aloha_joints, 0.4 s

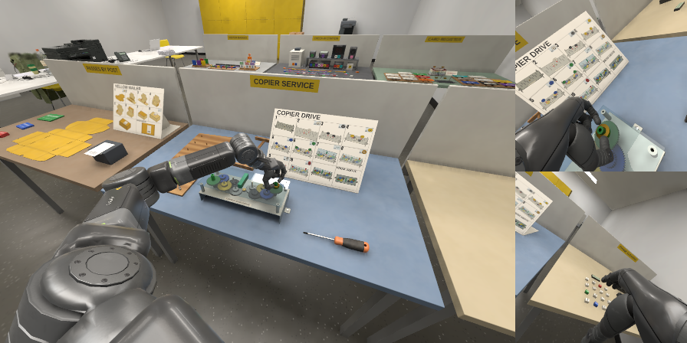R joints -31 63 45 131 57 -52 22, 406 -412 222, 42 2 -91, 91 4 42, 96, tips 15 -12 123, 21 106 124, 4 106 125, -13 107 122, -28 104 102. L joints 49 61 -47 99 65 -59 24, 523 316 102, -2 -14 -99, -99 16 0, 14, tips 19 -27 106, 17 -66 109, 7 -45 63, -10 -43 56, -22 -42 51. Torso joints 296. Base. Head 37 38. Camera 79 52 597, 61 47 -64, 60 -80 -2
[0.855, 1.071, -0.824, 1.724, 1.132, -1.026, 0.417, 0.14, 0.019, -0.027, 0.106, 0.017, -0.066, 0.109, 0.007, -0.045, 0.063, -0.010, -0.043, 0.056, -0.022, -0.042, 0.051, -0.538, 1.097, 0.779, 2.286, 0.992, -0.909, 0.388, 1.00, 0.015, -0.012, 0.123, 0.021, 0.106, 0.124, 0.004, 0.106, 0.125, -0.013, 0.107, 0.122, -0.028, 0.104, 0.102, 0.296, 0.000, 0.000, 0.000, 0.645, 0.662]

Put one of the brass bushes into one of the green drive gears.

[0.857, 1.072, -0.823, 1.724, 1.136, -1.031, 0.415, 0.11, 0.018, -0.029, 0.106, 0.018, -0.063, 0.108, 0.007, -0.044, 0.074, -0.010, -0.040, 0.066, -0.021, -0.039, 0.060, -0.538, 1.097, 0.779, 2.286, 0.991, -0.909, 0.388, 1.00, 0.015, -0.012, 0.123, 0.021, 0.106, 0.124, 0.004, 0.106, 0.125, -0.013, 0.107, 0.122, -0.028, 0.104, 0.102, 0.296, 0.000, 0.000, 0.000, 0.645, 0.662]
